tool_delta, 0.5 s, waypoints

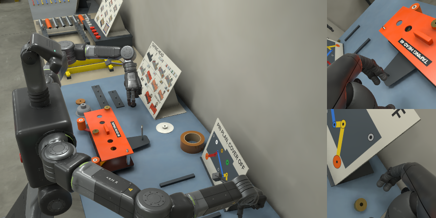R 298 967 792, -1 100 0, 66 1 75, 56, tips 15 11 124, 24 82 126, 7 82 126, -10 40 66, -22 39 60. L -156 880 1373, 0 100 0, -21 0 98, 44, tips 15 -18 125, 24 -76 126, 6 -76 126, -10 -40 66, -21 -39 60. Base. Camera 1063, 0 56 83, 100 -1 0

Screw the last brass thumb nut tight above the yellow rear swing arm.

R501503545499500502501t499500500i500500500m500501500r500500500l501500499 L501499500500499501501t500501500i500500500r500500500l500500500 B500500500
